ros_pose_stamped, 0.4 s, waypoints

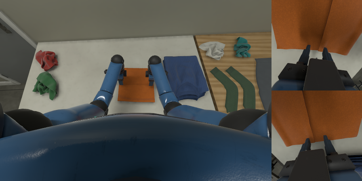R 483 -116 865, -11 0 -99, 99 -2 -11, 47. L 490 110 865, -11 0 -99, -99 2 11, 44. Base. Head 0 69. Camera 86 0 1700, 36 0 -93, 0 -100 0
right_pose: {position: {x: 0.4834, y: -0.1155, z: 0.8655}, orientation: {x: -0.712, y: -0.700, z: 0.042, w: 0.039}}
right_gripper: {position: 0.0470}
left_pose: {position: {x: 0.4901, y: 0.1095, z: 0.8653}, orientation: {x: 0.700, y: -0.712, z: -0.040, w: 0.041}}
left_gripper: {position: 0.0442}
base: {forward: 0.0000, left: 0.0000, turn_left: 0.000}
head: {pan: -0.002, tilt: 1.201}

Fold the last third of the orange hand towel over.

right_pose: {position: {x: 0.5840, y: -0.1130, z: 0.8649}, orientation: {x: -0.710, y: -0.705, z: 0.001, w: -0.001}}
right_gripper: {position: 0.0410}
left_pose: {position: {x: 0.5845, y: 0.1110, z: 0.8644}, orientation: {x: 0.703, y: -0.711, z: 0.002, w: -0.001}}
left_gripper: {position: 0.0412}
base: {forward: 0.0001, left: -0.0001, turn_left: 0.000}
